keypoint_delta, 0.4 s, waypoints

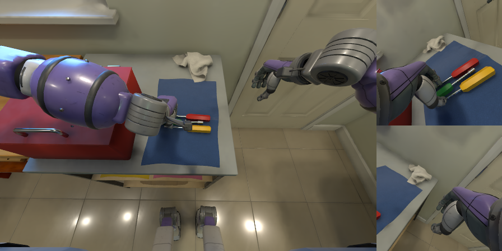R 227 354 316, -10 99 -1, -2 0 100, 38, tips 15 20 124, 21 73 126, 4 73 125, -12 74 122. L -57 432 252, 0 100 0, -9 0 -100, 32, tips 15 -24 124, 21 -71 125, 4 -71 125, -12 -71 122. Base. Head 0 62. Camera 1315, 0 88 47, 100 0 0

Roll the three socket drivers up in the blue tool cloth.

R500500500500500496500500505t500500500i500500500m500500500r500500500 L498490500503499495504499504t501502500i500499500m500499500r500499500 B500500500
